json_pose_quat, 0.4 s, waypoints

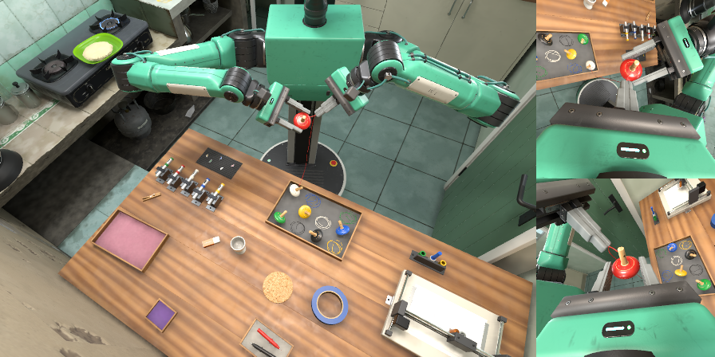R 443 -30 383, 13 86 -49, 85 -35 -39, 48. L 437 21 415, 0 -62 -79, -63 -61 48, 0. Base. Camera 1038 -45 1035, -52 -8 -85, -9 100 -5
{"right": {"position": [0.443, -0.030, 0.383], "rotation": [0.411, -0.765, -0.397, -0.296], "gripper": 0.048}, "left": {"position": [0.437, 0.021, 0.415], "rotation": [0.307, 0.891, -0.316, 0.110], "gripper": 0.000}, "base": [0.000, 0.000, 0.000]}

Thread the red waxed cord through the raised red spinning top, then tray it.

{"right": {"gripper": 0.039}, "left": {"position": [0.435, 0.018, 0.416], "rotation": [0.297, 0.903, -0.288, 0.117], "gripper": 0.001}}
